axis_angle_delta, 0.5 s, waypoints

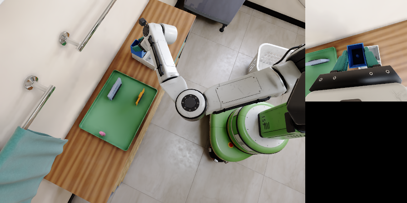R 886 -239 153, 56 -25 -79, -42 -91 0, 50. Base. Camera 800 310 937, -2 -31 -95, -99 -10 6

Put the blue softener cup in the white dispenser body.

position: -0.4 -2.4 -2.6; rotation: -0.06 -0.07 -1.00 3.0; gripper: 4.4
base: 0.0 0.0 0.0
